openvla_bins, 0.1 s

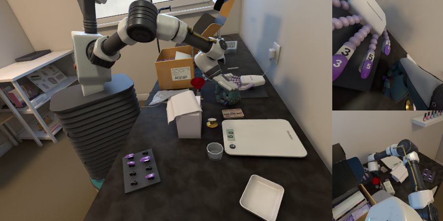R 265 -23 771, 1 94 34, 89 15 -43, 5, tips 17 32 106, 18 62 108, 7 43 74, -10 40 66, -21 39 59. Base. Camera 1195, -16 -82 -55

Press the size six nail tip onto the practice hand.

127 127 127 128 128 128 15 128 128 128 128 128 128 128 128 128 128 128 128 128 128 128 128 128 128
